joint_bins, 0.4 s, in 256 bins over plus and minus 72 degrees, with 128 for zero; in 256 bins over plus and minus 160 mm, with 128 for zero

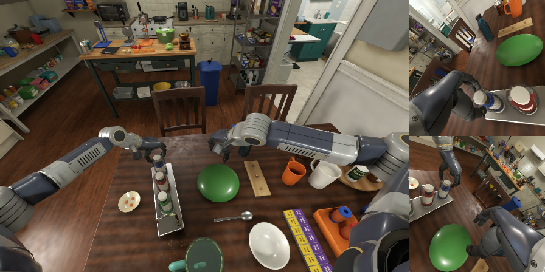R joints 44 85 -94 106 61 -57 39, 497 -88 290, 0 0 -100, 86 50 0, 56, tips 16 11 125, 24 83 126, 6 82 126, -10 40 66, -22 39 59. L joints 47 68 -91 71 89 -50 -34, 579 188 179, 0 1 -100, -63 78 1, 45, tips 15 -17 124, 24 -76 126, 6 -77 126, -10 -39 64, -21 -39 58. Torso joints 664. Base. Camera 115 -5 777, 70 -5 -71, -7 -100 0

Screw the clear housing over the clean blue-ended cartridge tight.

128 128 128 128 128 128 128 149 128 128 128 128 128 128 128 128 128 128 128 128 128 128 128 130 126 122 149 66 128 228 117 128 127 128 128 128 128 128 128 128 128 127 129 128 128 129 127 128 128 128
